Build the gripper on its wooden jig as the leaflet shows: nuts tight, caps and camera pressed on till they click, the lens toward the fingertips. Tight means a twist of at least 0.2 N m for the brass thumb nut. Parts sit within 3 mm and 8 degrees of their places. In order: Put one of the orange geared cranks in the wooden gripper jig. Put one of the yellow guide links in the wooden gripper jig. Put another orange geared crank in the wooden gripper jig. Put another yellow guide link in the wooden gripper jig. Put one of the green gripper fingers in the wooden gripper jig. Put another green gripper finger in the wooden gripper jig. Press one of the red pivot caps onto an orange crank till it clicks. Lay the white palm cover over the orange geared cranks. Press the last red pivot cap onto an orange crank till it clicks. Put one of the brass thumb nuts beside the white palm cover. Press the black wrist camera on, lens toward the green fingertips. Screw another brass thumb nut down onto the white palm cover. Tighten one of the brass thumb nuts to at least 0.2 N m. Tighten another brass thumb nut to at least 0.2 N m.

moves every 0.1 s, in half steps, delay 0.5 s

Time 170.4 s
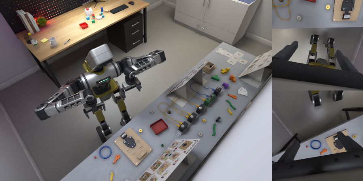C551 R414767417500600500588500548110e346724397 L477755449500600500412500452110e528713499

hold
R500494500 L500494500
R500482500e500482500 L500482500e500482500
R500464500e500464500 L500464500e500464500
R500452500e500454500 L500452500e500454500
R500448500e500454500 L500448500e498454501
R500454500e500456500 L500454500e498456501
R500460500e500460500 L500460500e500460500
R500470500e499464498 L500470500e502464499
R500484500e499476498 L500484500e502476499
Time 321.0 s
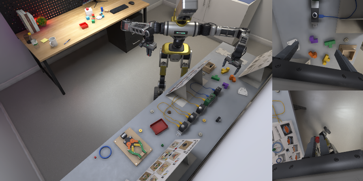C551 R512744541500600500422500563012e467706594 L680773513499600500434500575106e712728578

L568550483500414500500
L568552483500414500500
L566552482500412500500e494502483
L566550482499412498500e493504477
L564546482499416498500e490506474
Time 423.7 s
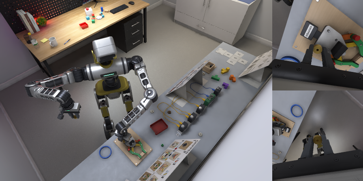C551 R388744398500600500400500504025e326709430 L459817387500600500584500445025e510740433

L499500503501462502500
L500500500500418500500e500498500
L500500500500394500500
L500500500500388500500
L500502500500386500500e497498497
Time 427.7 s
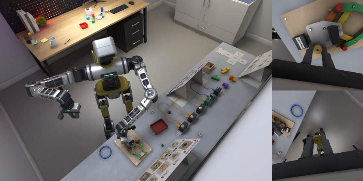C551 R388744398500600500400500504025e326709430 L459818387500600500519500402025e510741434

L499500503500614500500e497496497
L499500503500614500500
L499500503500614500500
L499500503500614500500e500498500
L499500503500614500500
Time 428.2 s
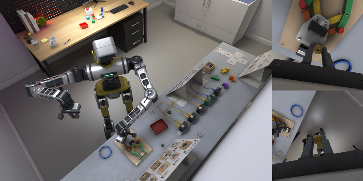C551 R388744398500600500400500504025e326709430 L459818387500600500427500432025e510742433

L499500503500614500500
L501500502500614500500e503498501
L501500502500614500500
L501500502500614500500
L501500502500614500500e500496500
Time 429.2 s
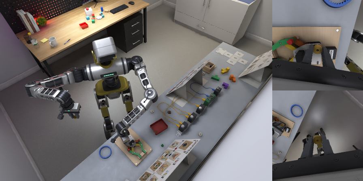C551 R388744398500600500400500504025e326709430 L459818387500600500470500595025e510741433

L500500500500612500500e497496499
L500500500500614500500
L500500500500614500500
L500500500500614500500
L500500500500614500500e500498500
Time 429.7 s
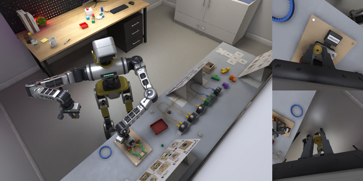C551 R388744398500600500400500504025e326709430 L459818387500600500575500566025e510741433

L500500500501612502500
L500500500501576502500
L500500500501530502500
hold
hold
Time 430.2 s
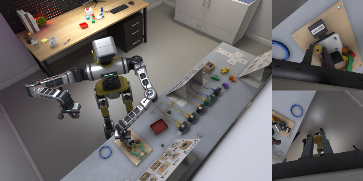C551 R388744398500600500400500504025e326709430 L459818387500600500594500466025e510741433

L500500500501500502510
L500500500501500502508
hold
hold
L498500501500482500500
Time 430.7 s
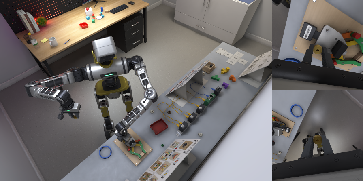C551 R388744398500600500400500504025e326709430 L459818387500600500584500445025e510741433

L498500501500438500500e497494497
L500500500500402500500
L502498499500390500500
L501500502500388500500e499500498
L500500500502386499500
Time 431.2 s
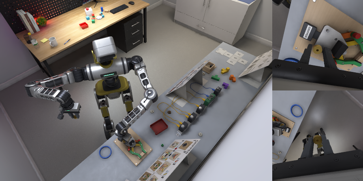C551 R388744398500600500400500504025e326709430 L459818387500600500589501455033e510741433

L500500500502386499500
L500500500500386500500e500500500
L500500500499386498500
L500500500500386500500
L498500501500386500500e500500500
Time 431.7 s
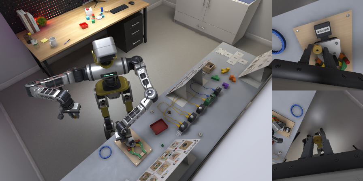C551 R388744398500600500400500504025e326709430 L459818387499600501585500553033e510740433

L500500500502388499500
L500500500502388499500e497496499
L500500500500386500500
L500498500500386500500
L500500500500386500500e500500500
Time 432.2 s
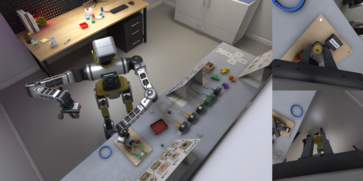C551 R388744398500600500400500504025e326709430 L459818387500600500505500600033e510741433

L500500500500386500500
L500500500500386500500
L500502500500386500500e500500500
L500500500500388500500
L500498500500388500500
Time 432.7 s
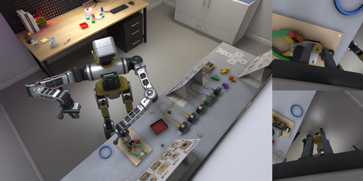C551 R388744398500600500400500504025e326709430 L459818387500600500416500554033e510741433

L500500500500386500500e497500499
L500500500500386500500
L500500500500386500500
L501502502500386500500e503502501
L502500499500386500500
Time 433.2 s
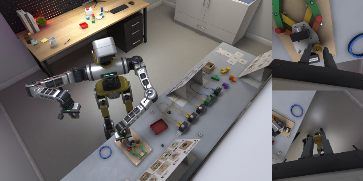C551 R388744398500600500400500504025e326709430 L459818387500600500417500444033e510741433

L500498500500404500500
L500500500500448500500
hold
hold
L500500500500500500467
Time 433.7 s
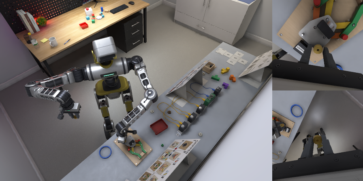C551 R388744398500600500400500504025e326709430 L459818387500600500497500400033e510742433

hold
hold
hold
L500500500501504502500
L500500500501538502500e497496497
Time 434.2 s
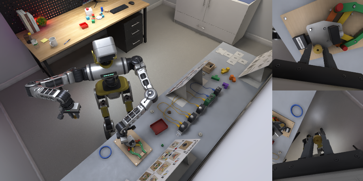C551 R388744398500600500400500504025e326709430 L459818387500600500521500402025e510742434

L500500500500582500500
L500500500500606500500
L500500500500612500500e497494497
L500500500500614500500
L500500500500614500500
L501500502500614500500
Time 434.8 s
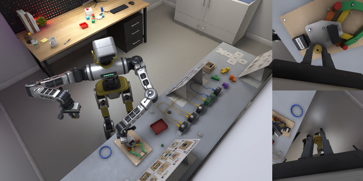C551 R388744398500600500400500504025e326709430 L459818387500600500501500400025e510742434

L501500502500614500500e500496500
L501500502500614500500
L501500502500614500500
L501500502500614500500e503496501
L501500502500614500500
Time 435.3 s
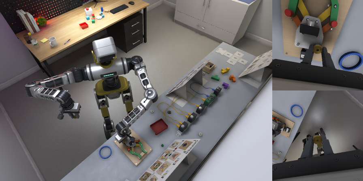C551 R388744398500600500400500504025e326709430 L459818387500600500414500449025e510742433

L501500502500614500500
L501500502501614502500e503498501
L501500502501614502500
L501500502500614500500
L501500502500614500500e500496500
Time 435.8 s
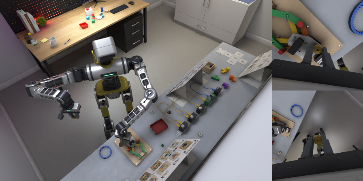C551 R388744398500600500400500505025e326709430 L459818387500600500413500550025e510741433

L501500502500614500500
L500500500500614500500
L500500500500612500500e500498500
L500500500500612500500
L500500500500614500500
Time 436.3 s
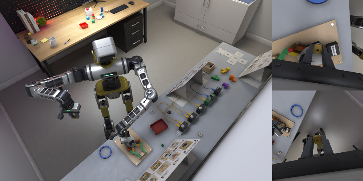C551 R388744398500600500400500504025e326709430 L459818387500600500512500599025e510741433

L500500500501614502500e500500500
L500500500501614502500
L500500500500614500500
L500500500498610501500e502494499
L500500500499576503500
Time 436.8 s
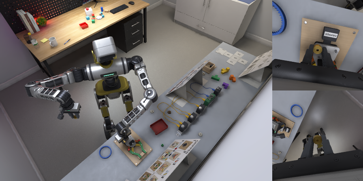C551 R388744398500600500400500504025e326709430 L459818387500600500588500548025e510741433

L500500500501532502500
hold
hold
L500500500500500500510
L500500500500500500508
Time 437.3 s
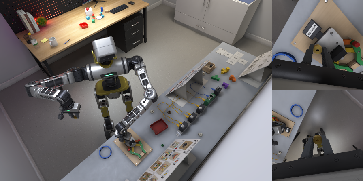C551 R388744398500600500400500504025e326709430 L459818387500600500585500447025e510740433

L500500500501496502500
L500500500501462502500
L500500500500418500500
L501500502502392499500e500500500
L499500503502386499500
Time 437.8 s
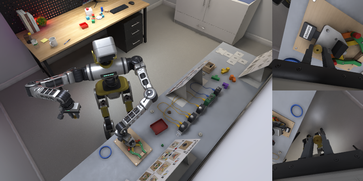C551 R388744398500600500400500504025e326709430 L459818387500600500583500445033e510740433

L500500500500386500500
L500500500500388500500e500498500
L500500500500386500500
L497500499500386500500
L500502500502386499500e497500499
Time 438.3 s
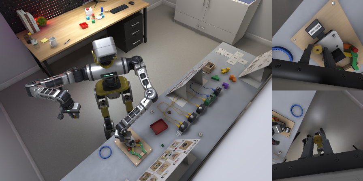C551 R388744398500600500400500504025e326709430 L459818387500600501599500514033e510740433

L500500500502386499500
L500498500500388500500
L500500500500388500500e503500501
L500500500500386500500
L500500500502386499500
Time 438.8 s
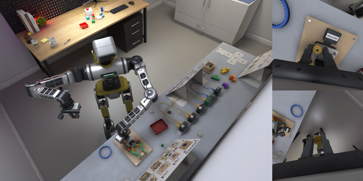C551 R388744398500600500400500504025e326709430 L459818387499600500546500589033e510741433

L501500502502386499500e500498500
L500500500500386500500
L497498499500388500500
L500500500500386500500e500500500
L500500500500386500500
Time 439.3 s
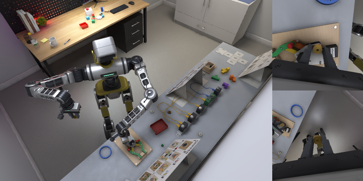C551 R388744398500600500400500504025e326709430 L459818387499600500437499578033e510741433

L500500500500386500500
L500500500502386499500e501500502
L502500499502388499500
L500500500500388500500
L501500502500386500500e499498498
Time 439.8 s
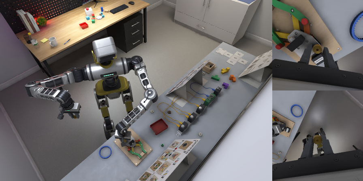C551 R388744398500600500400500504025e326709430 L459818387500600500401500483033e510741433

L500500500500386500500
L499500498500390500500
L500500500500424500500
L500500500500468500500
hold
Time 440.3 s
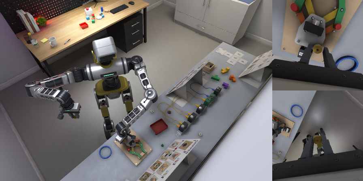C551 R388744398500600500400500504025e326709430 L459818387500600500456500410033e510742433

hold
L500500500500502500467
hold
hold
hold
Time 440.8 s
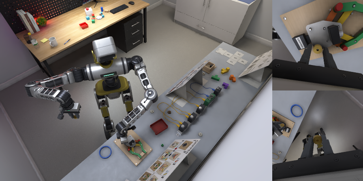C551 R388744398500600500400500504025e326709430 L459818387499600500521500402033e510742434

hold
hold
L501500502500502500500
L501500502500536500500e499494498
L501500502500580500500
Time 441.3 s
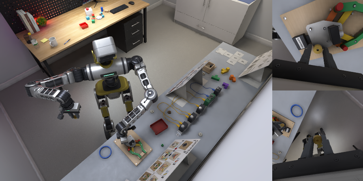C551 R388744398500600500400500504025e326709430 L459818387500600500520500402025e510742434

L500500500500604500500
L500500500500610500500e497498499
L500500500500612500500
L500500500500612500500
L500500500498610501500e499496498
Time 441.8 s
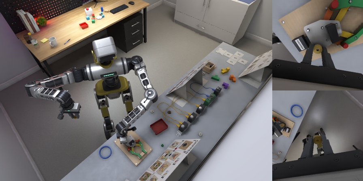C551 R388744398500600500400500504025e326709430 L459818387500600500482500402025e510742433

L500500500498610501500
L500500500500612500500
L500500500500612500500e500498500
L500500500501612502500
L500500500501610502500
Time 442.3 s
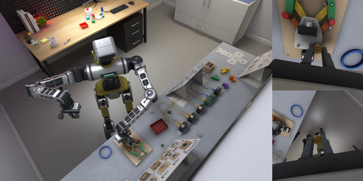C551 R388744398500600500400500504025e326709430 L459818387500600500411500455025e510741433

L500500500501610502500e503496501
L500500500501612502500
L500500500500612500500
L500500500501610502500e500498500
L498500501501610502500
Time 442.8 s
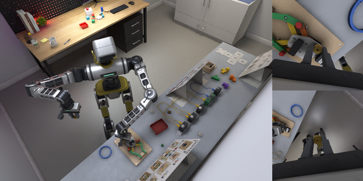C551 R388744398500600500400500504025e326709430 L459818387500600500416500554025e510741433

L498500501500610500500
L498500501500598500500
L500500500500582500500e500496500
L501500502500564500500
L500500500500548500500
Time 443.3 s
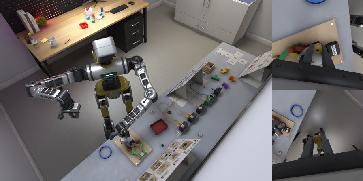C551 R388744398500600500400500504025e326709430 L459818387500600500513500599025e510741433

L500500500500528500500
hold
hold
R506504500500490500500 L500500500500502500510
R517512500500478500500 L500498500500502500508
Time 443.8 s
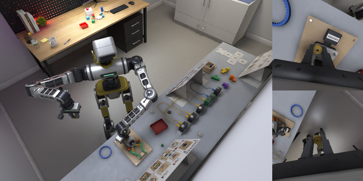C551 R388744398500600500400500504025e326709430 L459818387500600500567500575023e510741433

R532522499500458500500 L500488500
R545532500500440500500 L501474502
R556542500500424500500 L505456502
R562546500499414498500 L510438505
R566546499499410498500e542508465 L523432515e535456513
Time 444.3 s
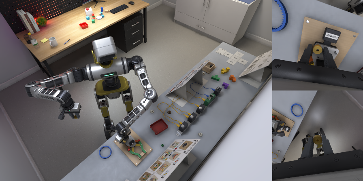C551 R389745398500600500400500497025e327709429 L459818387500600500570500572031e510741433

R566548499500410500500e546510463 L538434528e553452521
R566548499500410500500e550512464 L557428543
R566548501499408498500 L568420551
R565546501499408498500 L574416555
R564546499499410498500 L577414556
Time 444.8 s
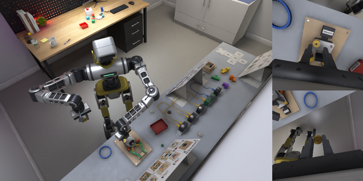C551 R404756398500600500426500432025e336711420 L461805389500600500570500572031e515733434

R566548499500410500500 L577412556
R566548499500408500500 L578414558e565460576
R564548499500408500500 L578414558e558462579
R564548499499408498500 L578412558
R566548499499410498500 L577412556
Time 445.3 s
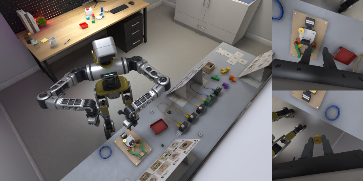C551 R422769397500600500502500400025e351716410 L479784402500600500570500572031e535721447

R565548501498410501500 L577416556
R565546501498408501500e568518494 L570422550
R566546499499408498500 L559432544
R565548497499408498500 L544452531
R564548499500410500500 L526472518e507492525
